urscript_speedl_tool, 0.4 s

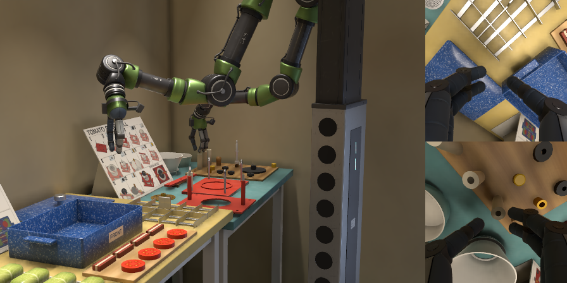R -64 428 2473, 0 100 0, 61 0 -80, 31, tips 0 -24 145, 12 24 147, -12 24 147. L -283 283 1648, 0 100 0, 36 0 -93, 27, tips 0 23 145, 12 -21 147, -12 -21 147. Base. Camera 536, 0 16 99, 100 0 0

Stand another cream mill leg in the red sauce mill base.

speedl(in_tool([0.001, 0.000, 0.120, 0.00, 0.00, -0.02]), a=5) # right
rq_move(203) # right
set_thumb([0.000, 0.007, -0.002]) # right
set_index([0.000, -0.008, -0.002]) # right
set_middle([0.000, -0.008, -0.002]) # right
speedl(in_tool([0.000, 0.000, 0.000, 0.00, 0.00, 0.00]), a=5) # left
rq_move(200) # left
set_thumb([0.000, 0.000, 0.000]) # left
set_index([0.000, 0.000, 0.000]) # left
set_middle([0.000, 0.000, 0.000]) # left
set_base([0.000, 0.000, 0.000])
